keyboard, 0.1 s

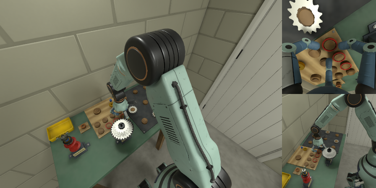R -122 616 411, 1 100 0, -41 0 -91, 47, tips 0 -32 133, 28 16 133, -27 16 133. Base. Camera 645, 0 71 70, 100 0 0

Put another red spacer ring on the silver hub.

> f2 s1
